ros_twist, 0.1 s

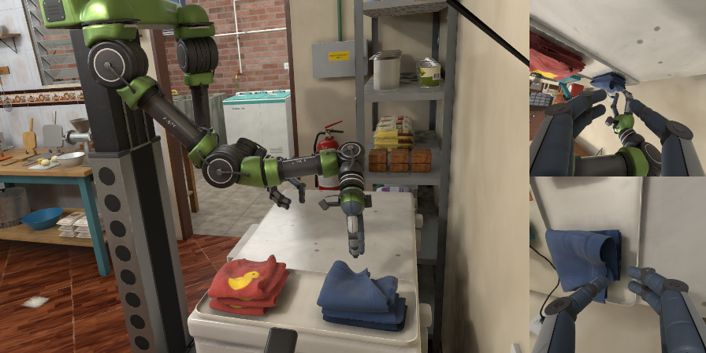R 678 -230 98, 9 -31 -95, -5 95 -31, 26, tips 0 -22 146, 12 21 147, -12 21 147. L 479 -59 152, 58 -62 -53, 71 70 -4, 31, tips 0 25 146, 12 -24 147, -12 -24 146. Base. Camera 792 -1156 598, -32 90 -30, 95 31 -9

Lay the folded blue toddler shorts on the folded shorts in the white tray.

right_twist: {linear: {x: -0.003, y: 0.000, z: 0.042}, angular: {x: 0.16, y: 0.02, z: 0.05}}
right_gripper: {position: 0.027}
right_thumb: {thumb_x: 0.000, thumb_y: 0.000, thumb_z: 0.000}
right_index: {index_x: 0.000, index_y: 0.000, index_z: 0.000}
right_middle: {middle_x: 0.000, middle_y: 0.000, middle_z: 0.000}
left_twist: {linear: {x: 0.000, y: 0.000, z: 0.000}, angular: {x: 0.00, y: 0.00, z: 0.00}}
left_gripper: {position: 0.031}
left_thumb: {thumb_x: 0.000, thumb_y: 0.000, thumb_z: 0.000}
left_index: {index_x: 0.000, index_y: 0.000, index_z: 0.000}
left_middle: {middle_x: 0.000, middle_y: 0.000, middle_z: 0.000}
cmd_vel: {linear: {x: 0.000, y: 0.000}, angular: {z: 0.00}}
